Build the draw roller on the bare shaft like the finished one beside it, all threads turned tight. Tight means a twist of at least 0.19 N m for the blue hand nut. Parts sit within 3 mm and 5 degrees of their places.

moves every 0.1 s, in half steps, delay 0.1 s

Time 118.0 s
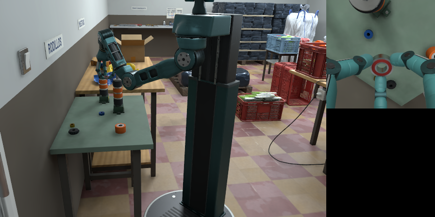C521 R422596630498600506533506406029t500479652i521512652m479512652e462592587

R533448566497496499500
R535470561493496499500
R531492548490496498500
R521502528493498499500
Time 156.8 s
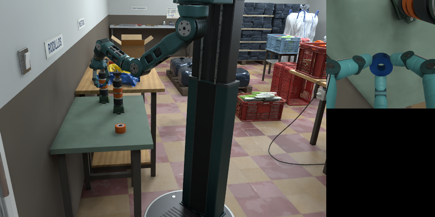C521 R409613632500600500566500425028t500478652i521512652m481511653e472576582

R500456500e500458500
R500458500e500458500
R500458500e500458500
R500458500e500458500
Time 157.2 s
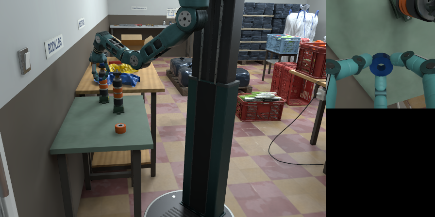C521 R409604632500600500566500425028t500478652i521512652m481511653e471566582

R500460500e500460500
R500462500e500462500
R500468500e502464499
R500478500e504468498
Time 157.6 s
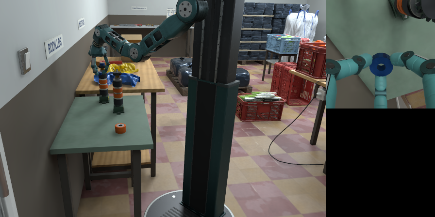C521 R409597632500600500566500425028t500478652i521512652m481511653e471558582

R502488499e504482498
hold
hold
hold
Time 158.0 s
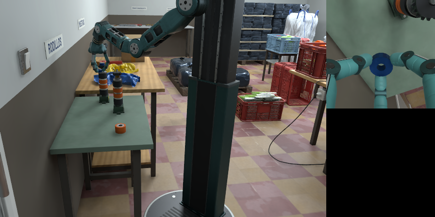C521 R409595632500600500566500425028t500478652i521512652m481511653e472556582

hold
R511492506500506500500
R528484514500512500500
R548476525500516500500
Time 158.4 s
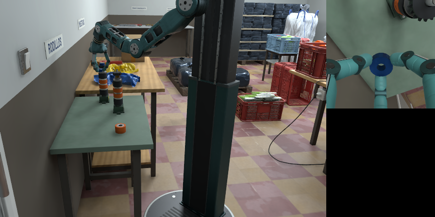C521 R413592634500600500562500421028t500478652i521512652m481511653e473556582

R564472532502518499500
R570474535500518500500
R565482535500516500500
R552494530500514500500
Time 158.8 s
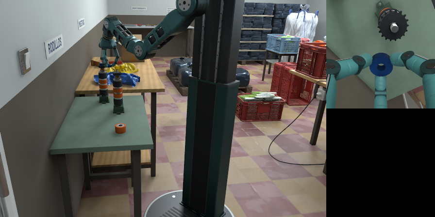C521 R425588641500600500552501415028t500478652i521512652m481511653e479559586

R535502522500510500500
R518504512
R506502504499502498500i493495497m507495497
Ri493495497m507495497
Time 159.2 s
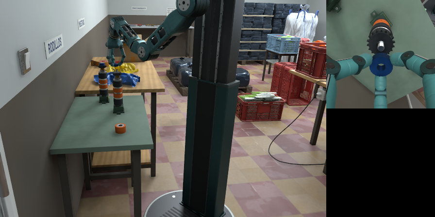C521 R430589644500600500548500412028t500478652i521512652m481511653e481560587

Ri493495497m507495497
Ri493495497
Ri493494497
R501502502i493494497
R504504509i493494497
R508508514i493494497
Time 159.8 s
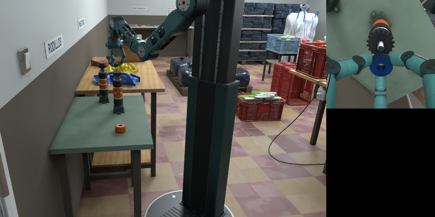C521 R430589644500600500548500412028t500478652i521512652m481511653e481560588

R508514514i493494497m507495497
R507520510i493494497m507495497
R504524505i493494497m507495497
R500524500i493494497m507495497
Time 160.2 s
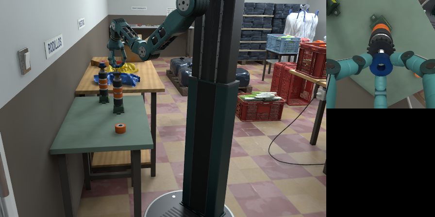C521 R432593647500600500548500412028t500478652i521512652m481511653e483561588

R499522498i493494497m507495497
R500514500i493494497m507495497
R500506500i493494497m507495497
Ri492494496m508495496
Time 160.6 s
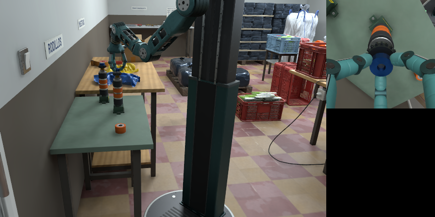C521 R432596647500600500548500412028t500478652i521512652m481511653e483562587

Rt500507497i491493496m509494496
Rt500508496i490493495m510493495
R500502500500522500500t500511495i487491493m514491493
R501500497500560500500i486490493m515491493
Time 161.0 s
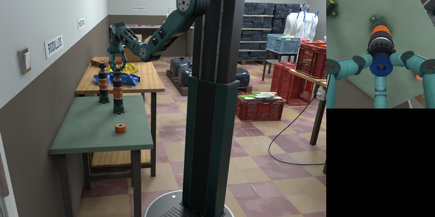C521 R432596647500600500543500410028t500478652i520512652m481511652e483562587

R501500497500588500500t500512495i486490493
R500500500500598500500i486490493
R500500500500600500500i486490493
R499500498502600499500i486490493
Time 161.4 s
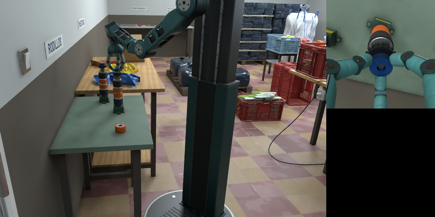C521 R432596647500600500466500406027t500478652i520512652m482511652e476555588

R499500498502594499500i486490493
R499500498500584500500i487490493m514491492
R500500500500576500500t500509496i490492495m511493494
R500500500500548500500t500508497i491493496m510493495
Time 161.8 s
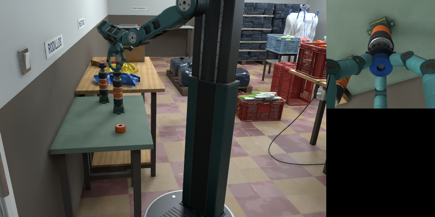C521 R432596647500600501419500442028t500478652i520512652m481511652e468540593

R501498497500518500500i491493496m510493496
Ri491493496
R499500498i491493496m510493495
Ri491493496m510493495
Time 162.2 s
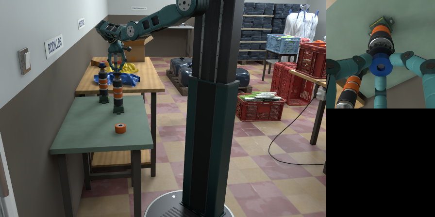C521 R432596647500600501417500444028t500478652i520512652m481511653e467537594

Ri491493496m510493495
Rt500507497i493494496m508494496
Rt500503499i497498499m503498499
Rt500499500i501500500m499500500
Rt500499500
Rt500498500i502501500m499501500
Rt500498500i502501500m498501500
Rt500497500i503502500m497502500
Ri501500500m498501500
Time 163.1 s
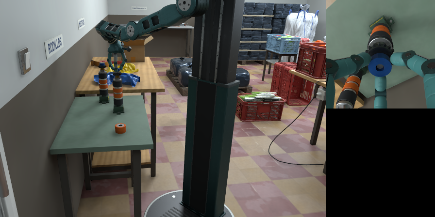C521 R432596647500600500417500444034t500474652i523513652m479512653e467537594

hold
Rm498501500
R501498502500498500500
R500492500500472500500i501500500
R500486500500444500500
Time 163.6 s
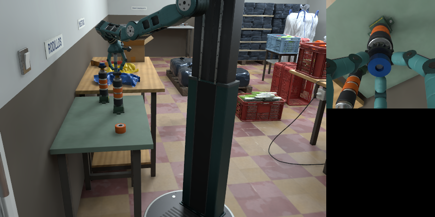C521 R432596647500600500419500442038t500472652i523513652m476514653e468540593

R501486497500426500500
R501488497500412500500
R502492499500402500500
R503494501500398500500
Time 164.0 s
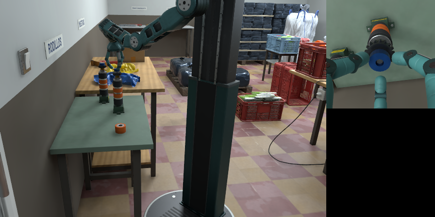C521 R432593646500600500465500406039t500472652i524514652m476514653e475554588

R503494501500396500500
R503494501500396500500
R503492501502406499500
R501494502502444499500
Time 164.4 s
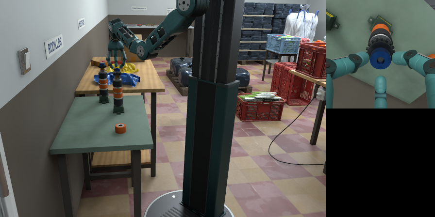C521 R432592647500600500540500408039t500472652i524514652m476514653e482561588

R500500500500482500500
hold
hold
R502500499500500500500t500503500i498499500m504498499
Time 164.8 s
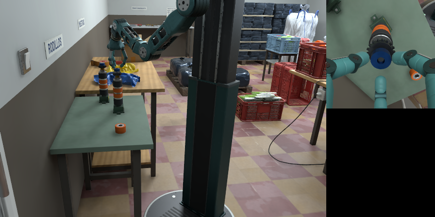C521 R432592647500600500554500416039t500472652i524514652m476514653e483561588

Rt500505500i496498500m506497499
Rt500505500
Rt500504500i496498500m504498500
Rt500501500i499499500m501499500
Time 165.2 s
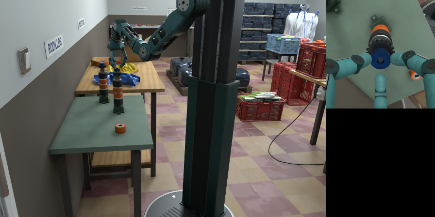C521 R432592647500600500554500416029t500477652i521512652m481511652e483561588

Rt500505498i495497498m506497498
R500502500t500501500i498499500m501500500
R500510500t500503499i497498499m504498499
R500518500500508500500t500506498i493496497m507496497
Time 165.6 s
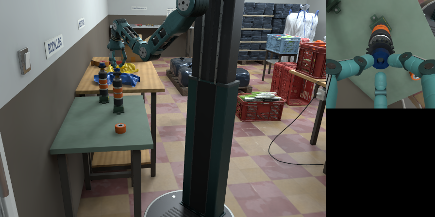C521 R432592647500600500554500416022t500480652i517510651m484509652e483562588

R500518500500540500500t500499501i501500501m498501501
R499516498498576501500
R497514497498600501500t500495502m493504504
R497516499499614498500t500495502i503502502m492505504
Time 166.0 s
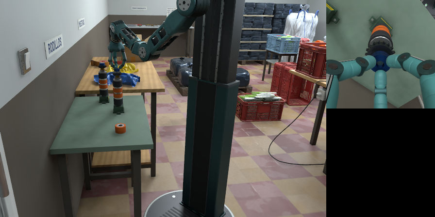C521 R432594647499600500509500400017t500483651i517510652m487507650e479559587

R497516499499620498500t500495502m491505504
R497514499499618498500t500494502m490506504
R500508500498606496500m489506505
R502502499498580496500t500494503i499500500m489507505
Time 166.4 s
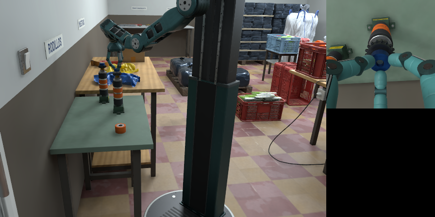C521 R432594647499600501432500427023t500480652i519511653m485509650e470544591

R502498499499514498500t500495502m489506505
R500494500499450498500t500501500m490506504
R502492499500410500500t500503499m501499500
R503494497500392500500m506497498
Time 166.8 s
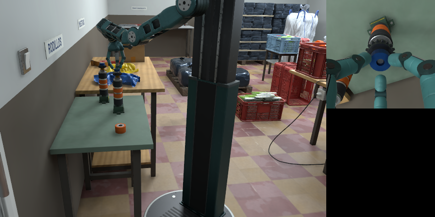C521 R431593647500600500441500419032t500476654i518511653m475514655e472549589

R504500498500384500500t500502499
R503500501500382500500
R503506503500394500500m502499499
R501512502502412499500
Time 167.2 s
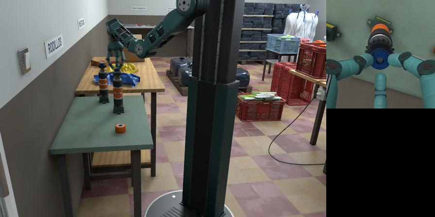C521 R432593646500600500523500403026t500479652i518511653m481511653e481560587

R500514500500476500500
R502514499500548500500
R499514498498594501500
R498514496497614499500
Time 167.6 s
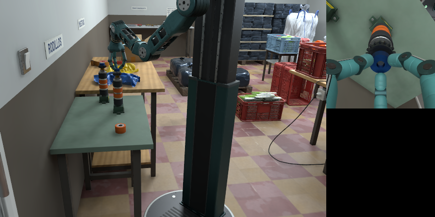C521 R432594647499600500514500401025t500479652i518510652m481511653e480559587

R497514499499620498500
R497512499499620498500m501499500
R499506498499610498500
R499500498501594497500
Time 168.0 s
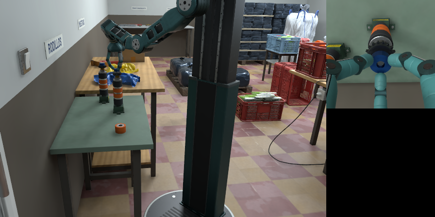C521 R432594647499600500435499424026t500479652i518511653m482511653e470545591

R499494498501532497500
R501490497499462498500i499499499
R501490497499416498500t500501500
R504494498500394500500
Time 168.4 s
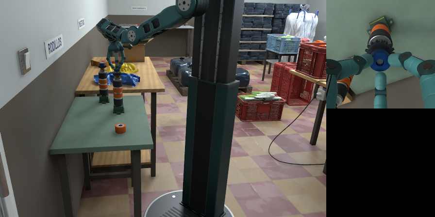C521 R431593647500600499438499421024t500479652i518510653m482510653e471548590

R504498500502384499500
R504500500502382499500
R503504501500390500500
R501510502500404500500
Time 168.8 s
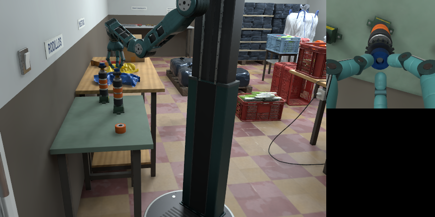C521 R432593646500600500519500402024t500480652i518510652m482510653e481560587

R501514502500462500500
R502516499500536500500
R499516498500586500500i501501501
R498514496498612501500t500499500
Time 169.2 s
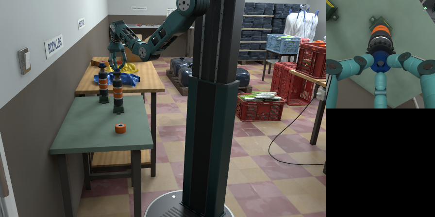C521 R432594647500600500527501404023t500480652i517510651m482510653e480560587

R497514497497620499500i502501502
R497514499499622498500
R497510499501614497500i503502503
R500504500501598497500
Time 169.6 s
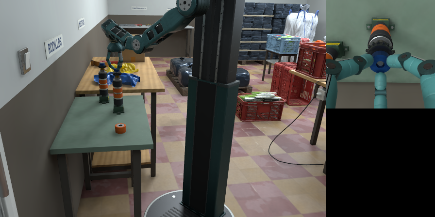C521 R432594647499600500445499416024t500479652i517510651m482510653e471546591

R500498500501544497500i503502503m500500499
R500490500501474497500t500501500
R501488497499450498500
R505492496500472500500i499500500m500500501
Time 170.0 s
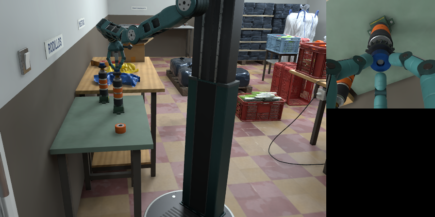C521 R432593647500600500437500422026t500479652i520512654m482510652e470545591

Ri498499499m500500501
R501500502502500499500
hold
hold
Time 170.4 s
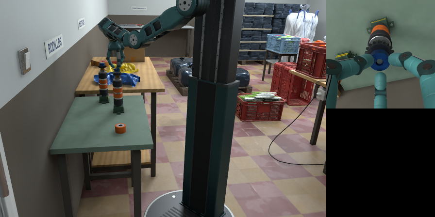C521 R432593647500600501440501420025t500479652i518511653m482510653e471547590

hold
R501498497
hold
R501500497
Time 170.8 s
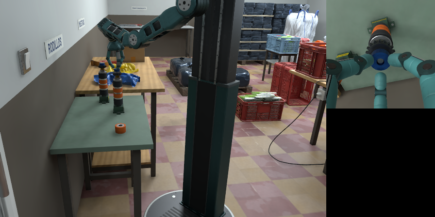C521 R432592647500600501439501420025t500479652i518511653m482510653e471547590

hold
hold
hold
R500500500498454501500
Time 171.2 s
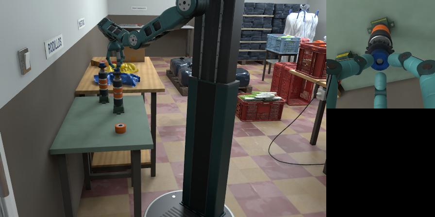C521 R432593646500600501439501420025t500479652i518511653m482510653e471547590

R500500500498410501500
R502500499500392500500
R502500499502392499500
R503506501500392500500
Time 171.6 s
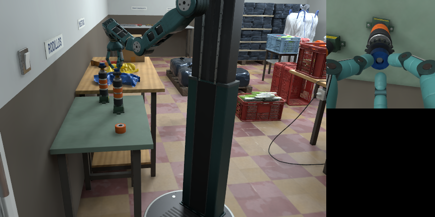C521 R432593646500600500499500400025t500479652i518511653m482510653e479558587

R503512501500406500500
R501514502501474502500
R500516500500548500500
R499514498499594498500
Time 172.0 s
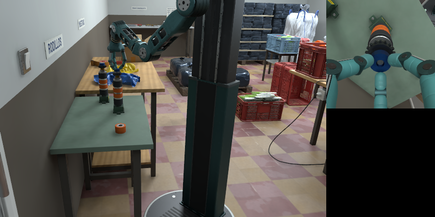C521 R432594647499600500538501407024t500480652i518511653m482510653e481561587

R499512498499614498500
R499512498500622500500
R499512498499620498500i499500499
R501506497499610498500
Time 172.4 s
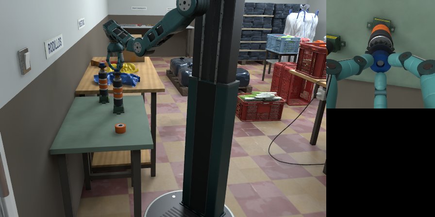C521 R432595647499600501458500409025t500479652i519511653m482510653e472549589

R501498497499588498500m500500499
R501492497499522498500t500499501
R501488497499454498500
R501492497500410500500
